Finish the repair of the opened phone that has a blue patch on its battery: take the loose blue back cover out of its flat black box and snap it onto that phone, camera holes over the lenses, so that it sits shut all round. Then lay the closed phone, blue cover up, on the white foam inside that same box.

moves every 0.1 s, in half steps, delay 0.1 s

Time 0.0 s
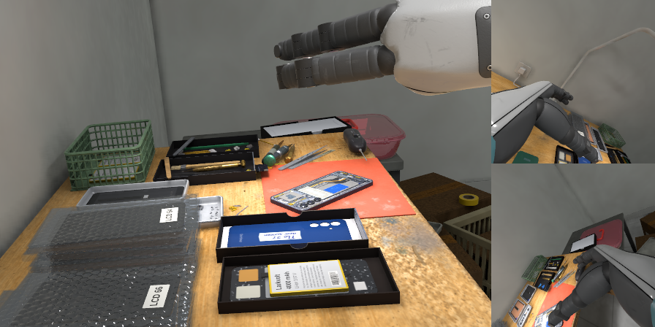C518 R579539479409524466474530592096t515488623i521606624m504606625e691556484 L521512344469519593595500532096t515512623i521394624m504394625e609551331

hold
R500508500 L500506500e510500493
R498522501e498522501 L498520501e523502484
R498540501499500498500e498538501 L499538503e529510481
R498548501e500546500 L499548503499500498500e529518486
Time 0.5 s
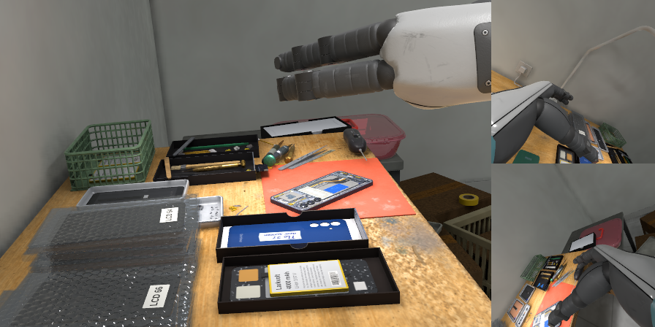C518 R579542479409524466474530592096t515488623i521606624m504606625e691558484 L521515344469520593595500532096t515512623i521394624m504394625e611552330

R500546500e502546499 L500546500e524520490
R502536499e498544501 L501538497e519518490
R502522499501500502500e494536502 L501524497501500502500e515510489
R500506500 Le511500491
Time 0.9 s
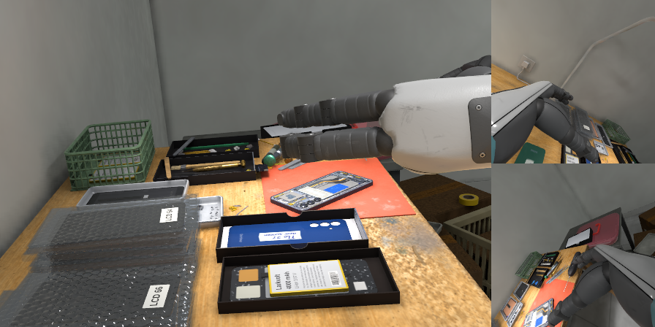C518 R579551479409524466474530592096t515488623i521606624m504606625e691568484 L521524344469520593595500532096t515512623i521394624m504394625e616555327

L502500499
hold
hold
hold
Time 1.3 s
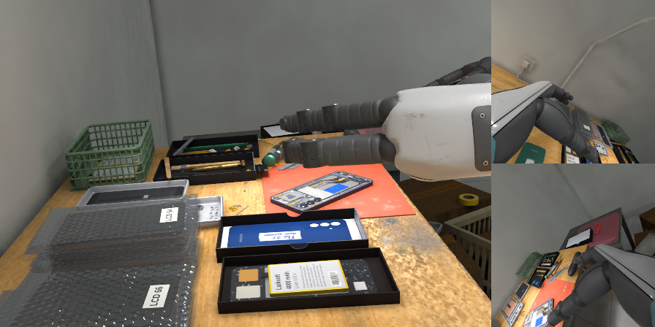C518 R579551479409524466474530592096t515488623i521606624m504606625e690570484 L521525344469520593595500532096t515512623i521394624m504394625e618555326

L498508525492510506500t500496501i500505501m500505500
L495516550484522513500t500490501i500510501m500511500
R500500500 L492522569477530518500t500489501i500512501m500512500
L493526577474534520500t500487500i500512500m500512500
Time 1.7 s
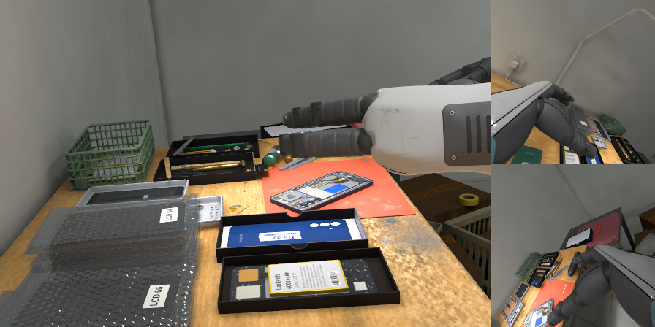C518 R579551479409524466474530592096t515488623i521606624m504606625e690570484 L521527351477525594597508521089t515505624i521402626m504401625e616556327

L494530587469540524500t500488500i500511500m500512500
L492534595463544526500t500488500i500511500m500512500
L491538602459550531500t500489500i500510500m500512500
L492540603455554532500t500492500i500504500m500502500
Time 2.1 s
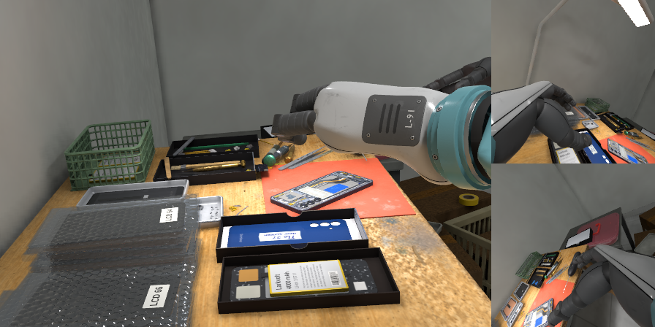C518 R579551479409524466474530592096t515488623i521606624m504606625e690570484 L520535370499546589595527487060t515491624i521416626m504416625e606559326

L492542599455556532500t499500500m500501500
L494542594456556534500t500501500i500501500m500501500
L495542587456556534500t501490499i500509499m500506499
L495542580454556535500t500498500i500502500m500502500
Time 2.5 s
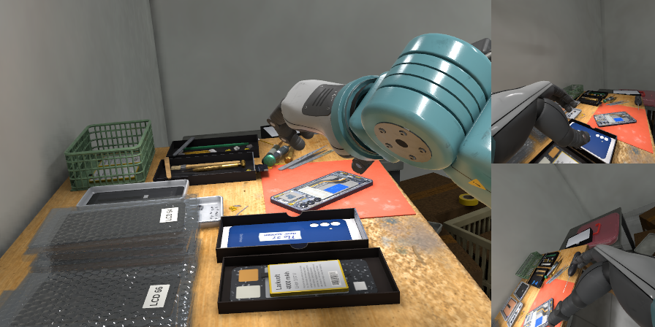C518 R579551479409524466474530592096t515488623i521606624m504606625e690570484 L519545390517574566572536441053t515488624i521420626m504419625e588556323

L496542569455554532500t500492499i500505499m500503499
L499540559459550531500t499503500i500497500m500499500
L499536550464546528500
L500534541468542527500m500499501
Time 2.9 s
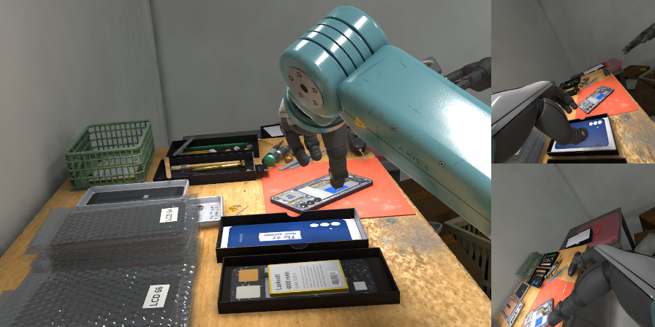C518 R579551479409524466474530592096t515488623i521606624m504606625e690570484 L519554403516593532534525409044t515482624i521424625m504422625e567547321

L501530532471536523500
L500526526474532520500
L501522519478526516500
L502518514484522513500
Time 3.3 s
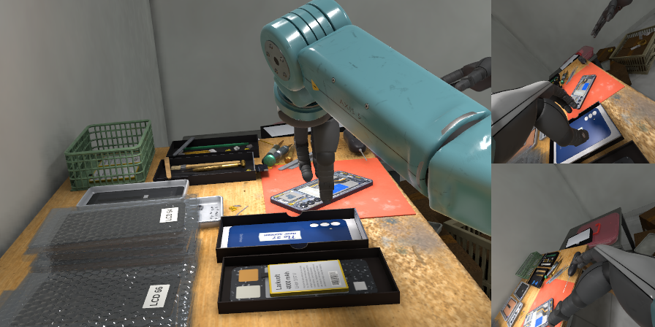C518 R579551479409524466474530592096t515488623i521606624m504606625e690570484 L519561408506600508506507400048t515484624i521422625m504421626e552537323

L501510508491512508500
L499502503497504503500
L500500500
hold
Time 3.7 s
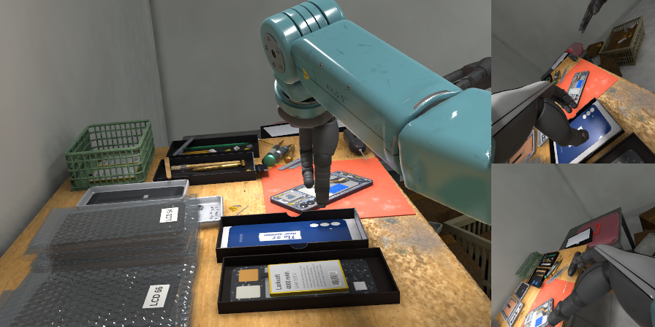C518 R579551479409524466474530592096t515488623i521606624m504606625e690570484 L519562409501600501498501400048t515484624i521422625m504421626e548533324

L501504502
L503518503
L504534505
L504542505500502500500
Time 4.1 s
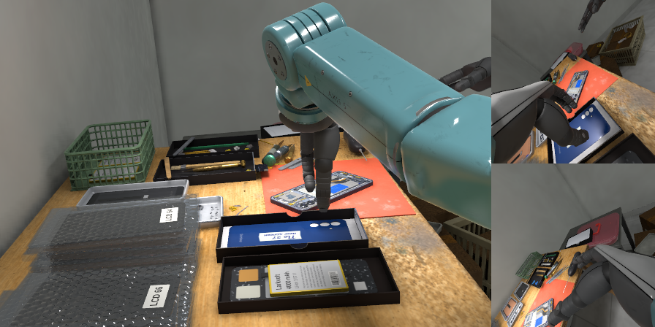C518 R579551479409524466474530592096t515488623i521606624m504606625e690570484 L519565410502600501498502400048t515484624i521422625m504421626e548534324

L502540506
L502536504
L501532502
L500528500
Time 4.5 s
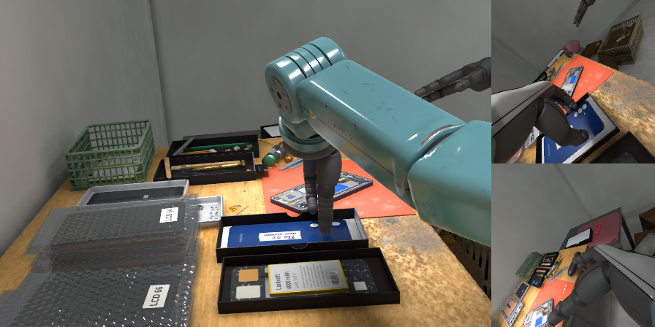C518 R579551479409524466474530592096t515488623i521606624m504606625e690570484 L520573411502600502498502400048t515484624i521422625m504421626e550537325

L500524500
L500516500
L501516497
hold
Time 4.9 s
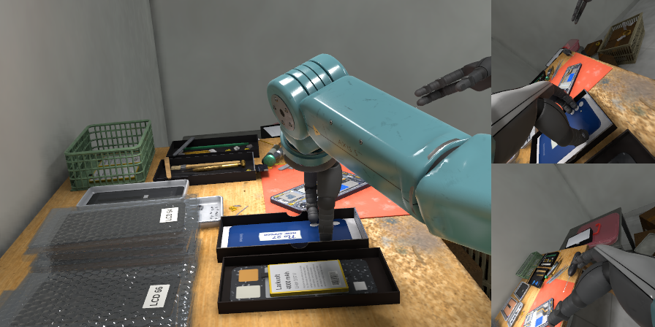C518 R579551479409524466474530592096t515488623i521606624m504606625e690570484 L519576411501600503498503400047t515484624i521422625m504422625e551539325

hold
Lt501501500
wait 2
L500506500
L500498500t501501501
L499498498m499499501
